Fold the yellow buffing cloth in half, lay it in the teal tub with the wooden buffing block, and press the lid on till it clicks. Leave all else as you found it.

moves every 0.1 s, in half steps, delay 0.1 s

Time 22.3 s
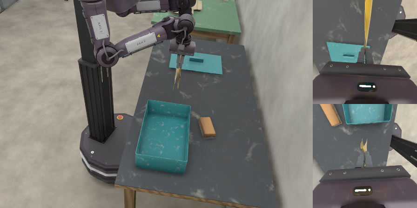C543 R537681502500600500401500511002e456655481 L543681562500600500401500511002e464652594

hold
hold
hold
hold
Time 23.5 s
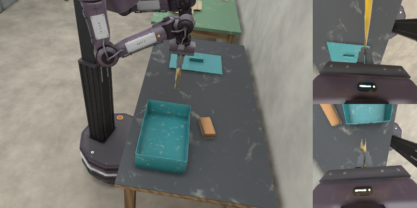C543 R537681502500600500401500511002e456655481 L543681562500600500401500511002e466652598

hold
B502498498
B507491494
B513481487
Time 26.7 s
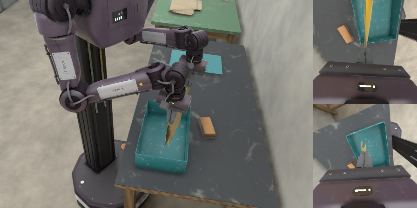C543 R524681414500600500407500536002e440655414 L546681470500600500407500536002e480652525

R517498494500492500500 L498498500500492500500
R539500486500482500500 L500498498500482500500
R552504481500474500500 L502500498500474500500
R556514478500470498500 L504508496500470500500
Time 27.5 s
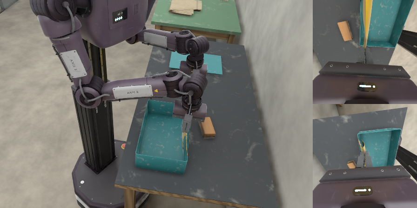C543 R539691408499600501401499513002e453653420 L547691467499600500401499514002e483653529

R482586504 L482588504
R464580506 L464580506
R448570505 L448570507
R441562508 L441562508
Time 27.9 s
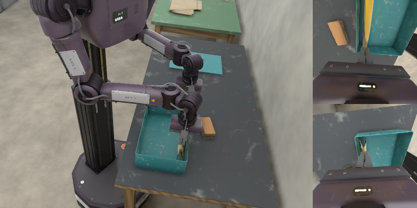C543 R536708409500600501401500513002e448655425 L544708468499600500401499513002e483651534

R437558509 L439558508
R437560509 L439556508
R441558508 L441556508
R443556508 L443558508
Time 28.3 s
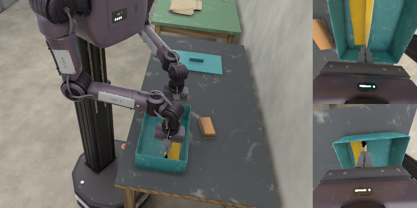C543 R523722410500600501401500513002e436656430 L531721469500600500401500513002e486648545

R448554507 L446554507
R454550507 L454548507
R464540506 L464538506
R472530505500500500528 L472530503500500500528
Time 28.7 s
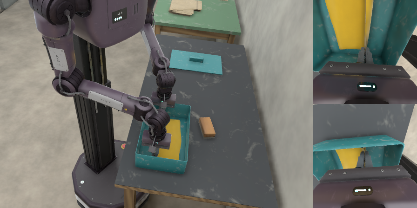C543 R511734412500600500401500513002e428656435 L519734471500600500401500513002e491647550

R484518502 L484518502
R494508501 L494508501
L500502500
hold
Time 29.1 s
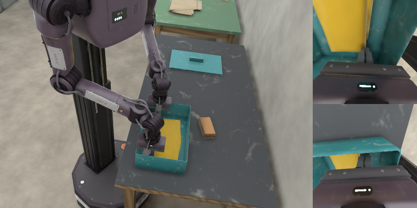C543 R508738412500600500401500513015e426656437 L516738471500600500401500513008e492647551

hold
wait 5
L498500500
hold
hold
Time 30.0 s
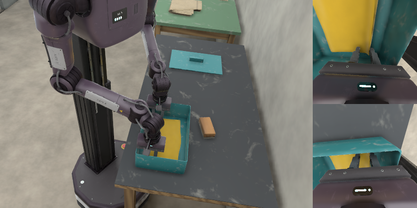C543 R508738412500600500401500513030e426656437 L516738471500600500401500513030e492647551

hold
R500480500 L498480500
R500458500 L498458500
R498438502 L498440500
R498426502 L500428500
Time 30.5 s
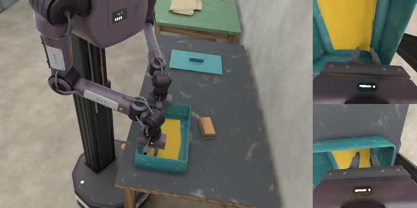C543 R508730412500600500401500513030e424656435 L515730471500600500401500513030e492646553

R498422500 L500420502
R500424500 L498422502
R500436500 L498436500
R500450500 L500452500
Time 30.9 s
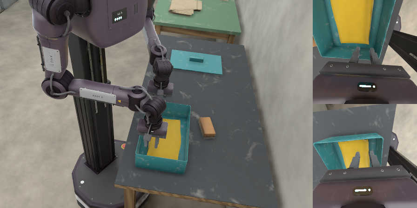C543 R508714412500600500401500513030e421656429 L515714471500600500401500513030e490643557

R500472502 L500472500
hold
R498500500
hold
hold
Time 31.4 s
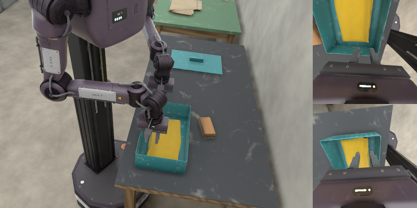C543 R508710412500600500401500513030e420656427 L516710471500600500401500513030e490643557

L498500500
R498502500
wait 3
R500500500 B500501503
B499504513
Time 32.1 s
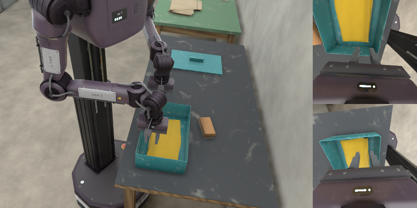C543 R508710412500600500401500513030e420656427 L516710471500600500401500513030e490643557

B497508528
B495512542
B494516553
B494518562
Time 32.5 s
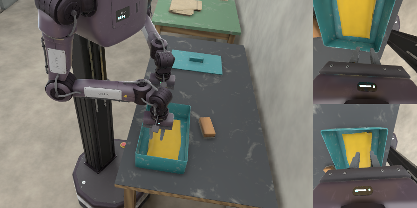C543 R514711420500600501400500505030e426656428 L517710479500600500400500506030e485643563

B493520568
B492520571
B492520571
B493519568
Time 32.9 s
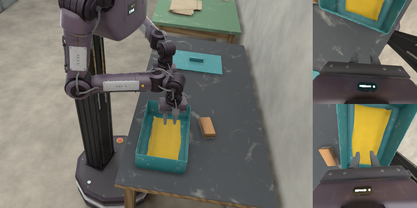C543 R530711446500600500402500482030e444656434 L519710504500600500402500483030e467643579

B494518561
B495515552
B496511540
B497507526
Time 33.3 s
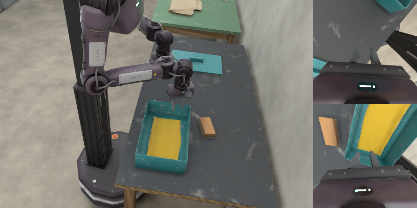C543 R537710466500600500406500467030e453656439 L517710521500600500406500467030e456643586

B499504512
hold
hold
R500500498
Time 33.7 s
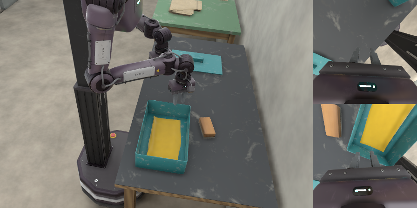C543 R539710471500600500408500462030e456656441 L516710526500600500407500462030e451643588

hold
hold
hold
hold
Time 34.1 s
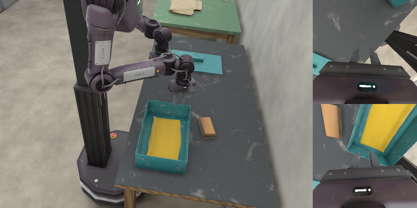C543 R539710471500600500407500462030e455656441 L516710526500600500407500462030e452643588

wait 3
R512500497500502500540 L510500523500492500520
R525502491500506500540 L523500548500482500500
R535502488500508500540 L533500567500474500500
R543502488500508500540 L543502582500470498500
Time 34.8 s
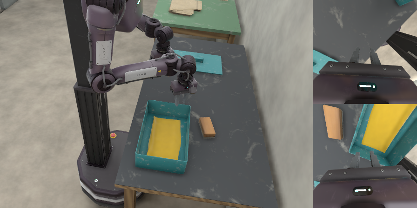C543 R543711470499600500406500465030e459656443 L520710533499600500411499454039e444642581

R547504487500510500540 L545502590500466498500
R547504487500510498535 L544502592502466500500
R547504485500510498500 L546502592502466500500e519520428
R547502485500510500500 L546502592502466500500
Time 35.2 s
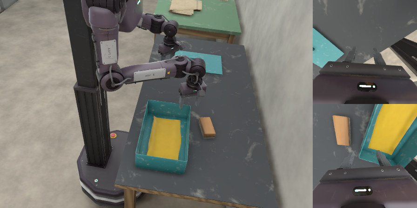C543 R552712468500600500404500471076e466656446 L528711551500600500423499436050e440643564

R547502487500510500500 L543502590502466500500
R547504487500510500500 L545502590502466500500
R547506487500510500500 L546502592502466500500
R545510485500510498500 L546502592502468498500
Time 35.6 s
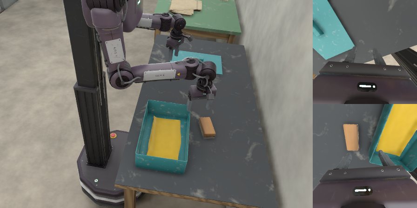C543 R563713465499600501402499478083e475656449 L538712570499600500443499418050e450649552

R541518488500510498500 L545500590502468498500
R537526486498510500500 L543500590502466500500
R531532491 L543500590500466500500
R523538494500502498500 L543502588500468500500
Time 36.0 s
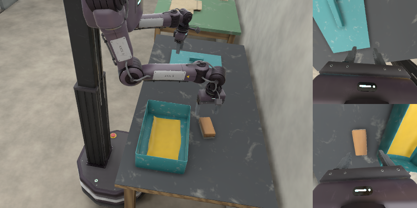C543 R573718461499600500401499486083e487653453 L549712593499600500468500405050e471655553

R512536495 L536500575502472500500
R504528496500502498500 L524498556502478498500
R500514498 L511498529502488498500
L503498508
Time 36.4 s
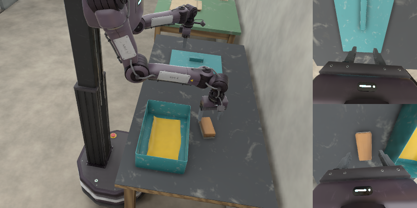C543 R576725461500600500401500488083e489652455 L556713608500600499487499401050e481656558

R498500498
hold
hold
hold
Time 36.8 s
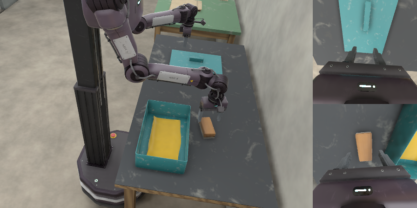C543 R576725461500600500401500488083e489652455 L556713608500600500487500401050e481656558

R498508498 L514514497
R498518498 L530532495
R498528500e506498497 L546546493
R500534500e508498497 L555554490
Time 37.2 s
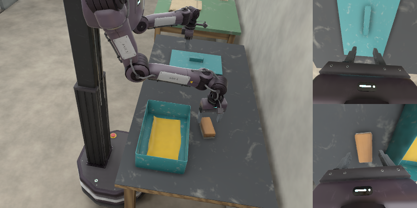C543 R576728461500600500401500488083e489652456 L561717608500600500487500401050e484656559

R498532498500502500500e510498499 L559556490
R498526500e508498499 L557556490
R498522498e508498497 L550554493
R498520498e508498497 L538552494
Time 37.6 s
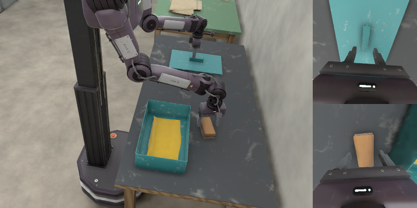C543 R576736461500600500401500489083e491651455 L575732606500600500487500401050e499654563

R498514498 L522542496
R496512498502500500460 L506530495500500500460
R496510498502500500460 L498516498500500500460e514496497
R498508500500500500460 L498510500500500498460
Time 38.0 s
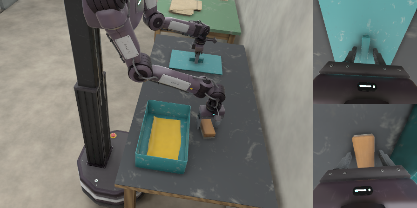C543 R576738461500600500401500488083e492651455 L578739605499600500487500401050e504653565

L498504498500500500460
R498502498500500500460 L498500498502500500469
R498500498500500500460
R498500498500500500490 L498500500500500500500
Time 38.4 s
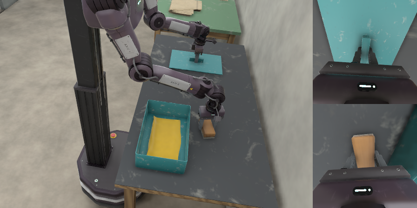C543 R576739461500600500401500489054e493651455 L578740605500600500487500401020e505653564

R498500498500500500490
R498500498500500500490
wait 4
R498474498 L496474496
R496444496 L491446491
R487418493 L477426474
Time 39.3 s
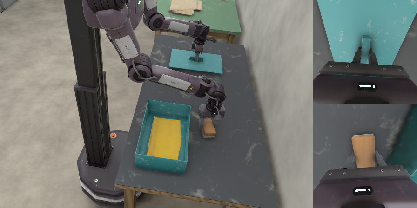C543 R576735460500600500401500489054e492651455 L578737605500600500487500401020e504653564

R474406487500502500500 L459420456
R466404481500504500500 L450422443
R457414474500506500500 L447430437
R438444464500508502500 L445434437
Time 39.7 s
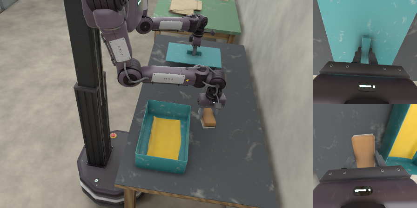C543 R569713456500600500400500491054e480655449 L568718594500600500487500401020e486657559

R421476454500510502500 L448434439
R410492447500512500500 L455442448
R408498445500512500500 L464456459
R408500447500512502500 L480476478
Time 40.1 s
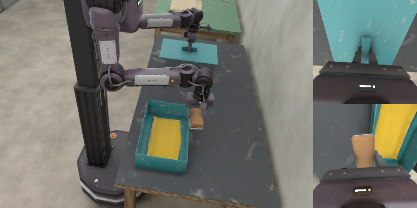C543 R553710447500600500400500499054e466657446 L559707583500600500487500401020e475656560

R410500449500512502500e414488509
R410500449498512500500e415484519
R411504451498512500500e422482524
R419522454500510500500
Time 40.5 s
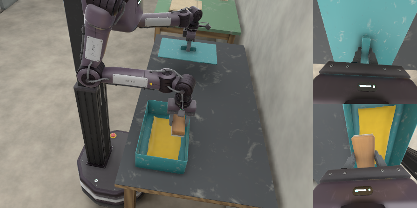C543 R534710435500600500400500508054e447654448 L558705582499600500487500401020e472656561

R434546463500508500500
R462574478
R485592493
R498588500
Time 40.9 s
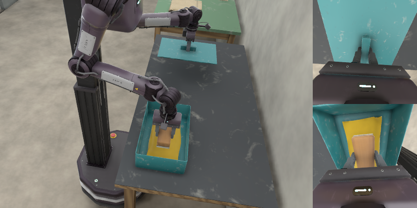C543 R522723429500600501401500513054e438651457 L558705582500600500487500401020e472656561

R498572500
R498544500500502500500
R498522500500502500520
R500508500
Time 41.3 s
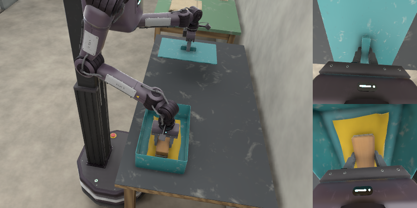C543 R522737429499600500401499513054e443652460 L558705582499600500487500401020e472656561

R498504500
hold
R498500500
hold
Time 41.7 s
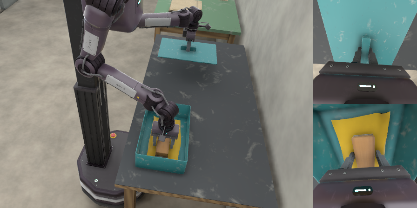C543 R522737429499600500401499513074e444652460 L558705582499600500487500401020e472656561

hold
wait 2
R498480500
R498458500
R498440500
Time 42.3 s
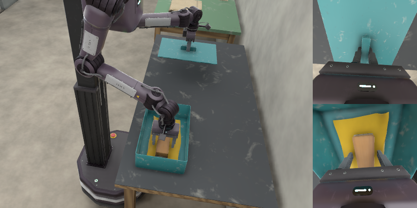C543 R522733429499600500401499513074e442652460 L558705582499600500487500401020e472656561

R498428500
R498422500
R498424498
R498438498
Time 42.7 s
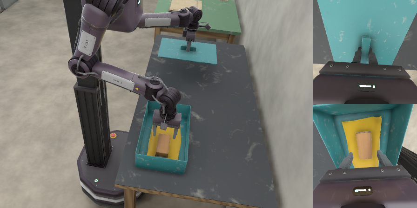C543 R522717429500600500401500513074e437651455 L558705582499600500487500401020e472656561

R500452500
R500474500
R498492500
hold
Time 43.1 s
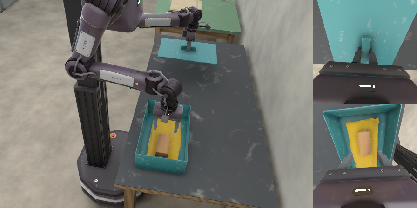C543 R522710429499600500401499513074e436651453 L558705582499600500487500401020e472656561

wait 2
B500499495
B499498487
B498497477
B497495468
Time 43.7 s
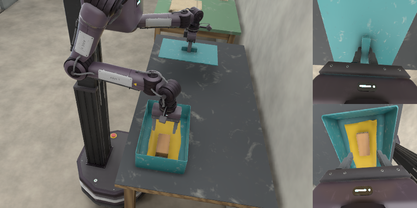C543 R519710426499600500401499517074e434651453 L560705577499600500483500401020e473656560

B496494459
B496493451
B496492444
B495491438
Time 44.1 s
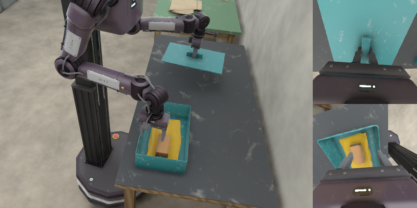C543 R504710415499600500405499531074e424651454 L567705559500600500469500405020e479656554

B494491432
B493490428
B493489424
B493489422
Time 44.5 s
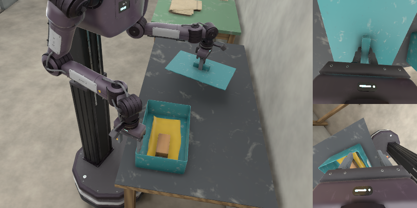C543 R483710404499600500413499548074e414651457 L572705533499600500452500412020e484656547

B493489420
B493489420
B493489421
B493490424
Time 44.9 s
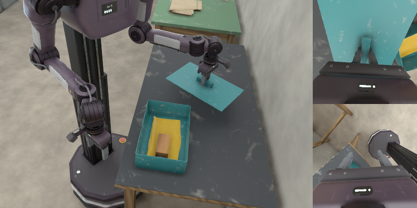C543 R453710397500600501427499568074e399651465 L571705500500600501432500427020e489656535

B493490427
B494490431
B495491436
B495492442
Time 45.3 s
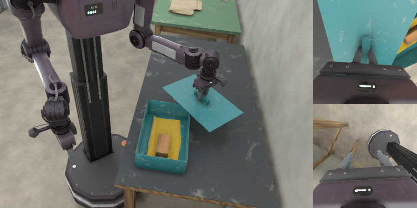C543 R426710396500600501444499583074e388651475 L564705471500600501417500444020e491656523

B495493449
B496494457
B497495466
B498496475
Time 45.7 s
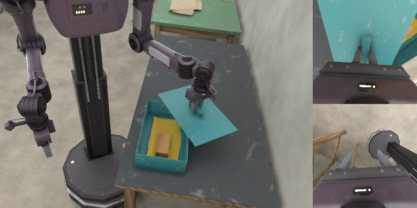C543 R406710400500600501458499591074e380651485 L554705452500600501409500457020e491656513

B499498484
B500499493
L500498502
hold
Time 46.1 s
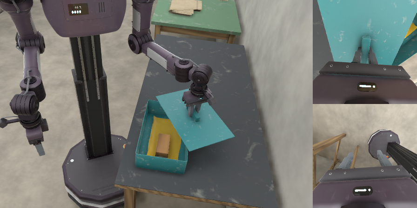C543 R403710401500600501460499592074e379651487 L552705448500600501408500460020e490656512

hold
hold
L484502498500508500500
L465504492500518500500
L450506487500526500500
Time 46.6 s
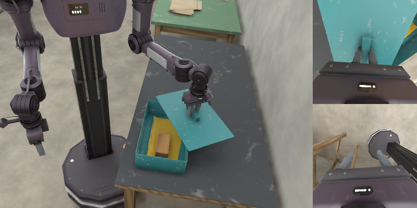C543 R403710401500600501460499592074e379651487 L551706448500600501407500462020e490656512

L440510486498532500500
L436512484498534500500
L436510484500534500500
L434512483500534500500
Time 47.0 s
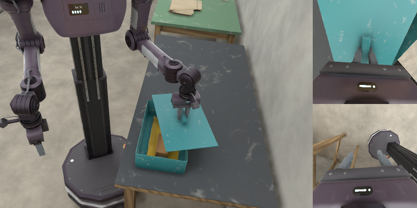C543 R403710401500600501460499592074e379651487 L539708445500600500401500485020e486655517

L434514483498532500500
L448516487500526500500
L469516493500520500500
L486510497
